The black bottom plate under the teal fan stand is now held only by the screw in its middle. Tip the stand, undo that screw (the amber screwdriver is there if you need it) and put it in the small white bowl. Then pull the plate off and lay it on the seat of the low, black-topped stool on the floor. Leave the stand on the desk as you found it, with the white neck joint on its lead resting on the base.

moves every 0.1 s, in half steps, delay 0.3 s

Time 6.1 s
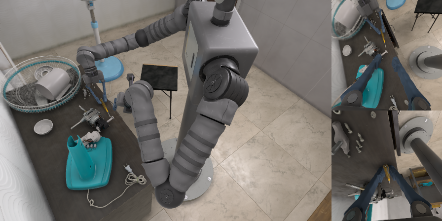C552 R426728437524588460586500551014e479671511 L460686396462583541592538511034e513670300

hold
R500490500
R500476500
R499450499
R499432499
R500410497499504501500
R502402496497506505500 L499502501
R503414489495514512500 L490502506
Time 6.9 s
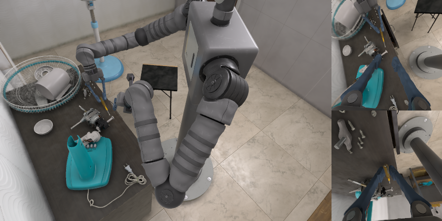C552 R426723437524588460586500551014e479670512 L460686396462583541592538511034e513670300

R504434483493522519500 L478504511
R507458481492528524500 L463504519
R504470480490530525500 L452504527e459490520
R504478480490530525500e545530524 L444506531e449480518
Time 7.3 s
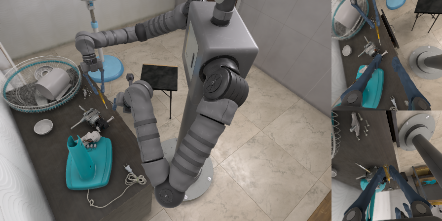C552 R427707436517589457588506546014e477666517 L459687397462583541592538511034e513670300

R504480480490530525500e539520529 L442506531e448472517
R505482482490528525500e535512530 L442506531e451474517
R505482482492526524500e534516520 L442506531e452472518
R504486486493520519500e528514513 L442506531e453472520
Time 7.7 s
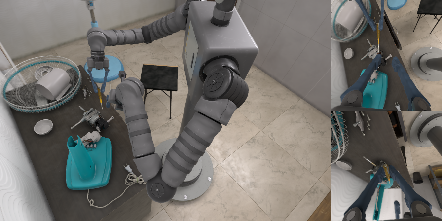C552 R427701433494587452593522528014e485672521 L451688401462583541592537510034e506669304

R503490489495516512500e518510508 L443506529e456472520
R502494493e508502506 L452506524e465476518
R500498497497504503500 L465504518e474482513
R500500500499500501500 L480502510
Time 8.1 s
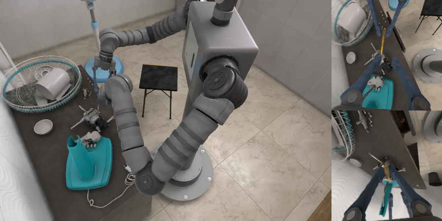C552 R428698430475583450593536513014e490674525 L440689407462583541592537510034e497664307

hold
hold
hold
L497510505
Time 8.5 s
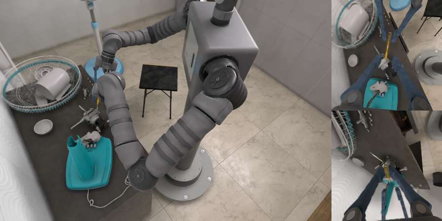C552 R429698429472582449592537510014e492675526 L434690410462583541592537510034e492660310

L491520511
L485534516
L482540519
L482540519
L485532516
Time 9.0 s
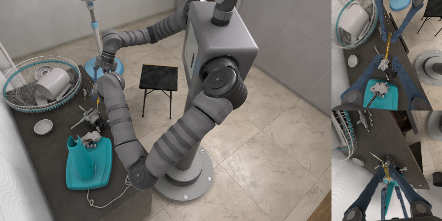C552 R429698429472582449592538510014e492675526 L433691411462583541592538510034e492661311

L492520509
hold
hold
L500500500500500500466
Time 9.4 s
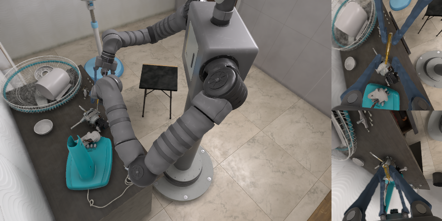C552 R429698429472582449592538510014e492675526 L430698414462583541592537510034e491664314

hold
hold
hold
hold
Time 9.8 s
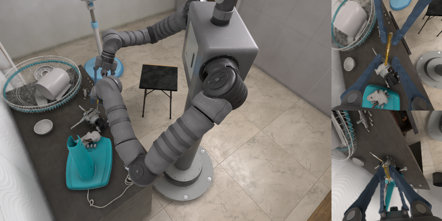C552 R429698429472582449592538510014e492675526 L430699414462583541592538510034e492665315

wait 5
R500500500500500500524
hold
hold
hold
hold
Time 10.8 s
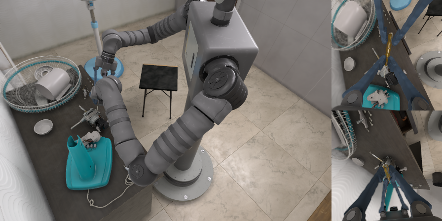C552 R429698429472582449592537510014e492675526 L430699414462583541592538511005e491665315

hold
hold
hold
hold
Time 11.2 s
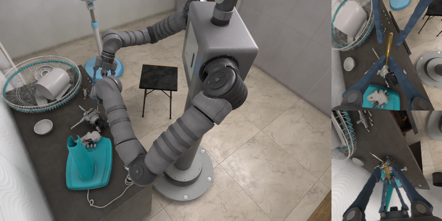C552 R429698429472582449592537510038e492675526 L430699414462583541592538510005e492665315

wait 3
R500500500497500500500
R500500500492498499500
R499502501485494498500
R499504501476488497500
R499504501468486497500
R499504501462484496500
R499502501459484496500
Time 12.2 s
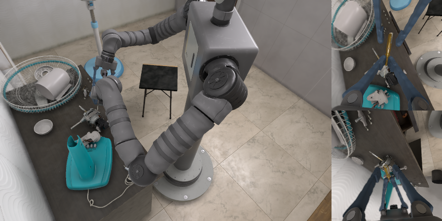C552 R428698429474579444592537510038e494676526 L430699414462583541592538510005e492665315

R499502501458484495500
R499502501459488491500
R499502501460492482500
R499502499465498467500
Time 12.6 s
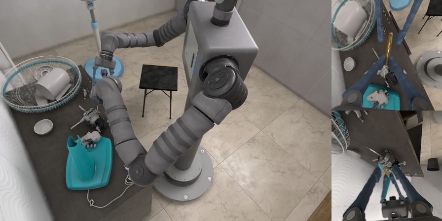C552 R428699429483564425592537511038e501680527 L430699414462583541592538510005e492665315

R502500496470504449500
R503498495477508435500
R503498492480510427500
R502500493482510425500
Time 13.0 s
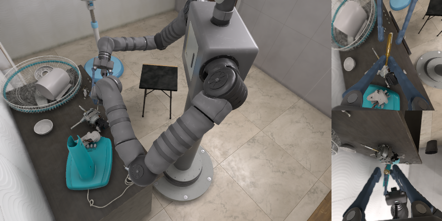C552 R428699430494546412596526507038e505684525 L430699414462583541592538510005e492665315

R502498493482510425500
R503498495482510425500
R503498495483510424500e495512467
R503498495483510424500
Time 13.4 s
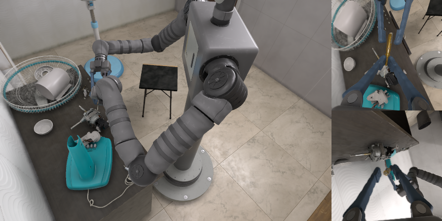C552 R429699428507534406598482501038e502685520 L430699414462583541592538510005e491665315

R500496494483510424500
R502496496482510425500
R499496496482510428500
R500498497485510438500
